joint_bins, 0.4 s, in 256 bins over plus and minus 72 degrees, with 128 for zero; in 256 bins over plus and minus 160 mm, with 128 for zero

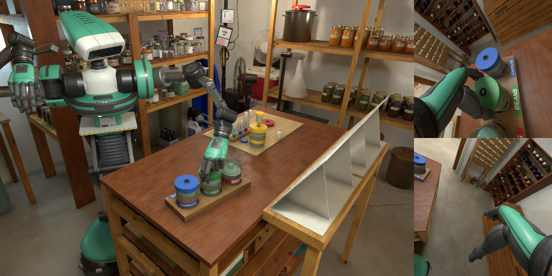R joints 99 64 -47 127 -93 109 -122, 376 -211 358, 0 0 -100, 100 0 0, 96, tips 15 -12 123, 21 106 124, 4 106 125, -13 107 122, -28 104 102. L joints -65 134 45 56 150 -50 -56, 632 361 111, -1 0 -100, -75 66 1, 82, tips 14 2 124, 26 -94 125, 6 -94 126, -10 -42 56, -22 -42 51. Torso joints 285. Base. Camera 1440 76 686, -85 28 -45, 31 95 0

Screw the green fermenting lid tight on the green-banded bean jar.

128 128 128 128 128 128 128 255 128 128 128 128 128 128 128 128 128 128 128 128 128 128 128 128 128 128 128 128 129 129 251 128 136 127 127 121 128 128 121 128 128 129 131 128 129 129 128 128 128 128
